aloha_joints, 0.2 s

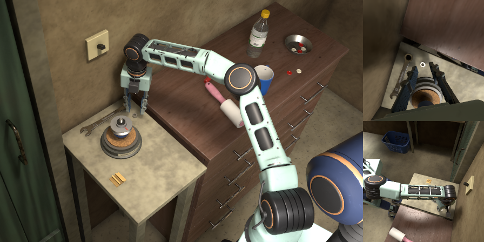R joints -133 -70 -118 61 -58 78 -108, 633 -222 933, -1 1 -100, -92 -39 0, 38. Torso joints 388. Camera 82 629 2141, 25 -58 -78, -86 -51 10
[-2.329, -1.221, -2.060, 1.060, -1.009, 1.358, -1.877, 0.28, 0.388]

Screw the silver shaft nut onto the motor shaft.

[-2.334, -1.246, -2.069, 1.057, -1.023, 1.337, -1.883, 0.25, 0.388]
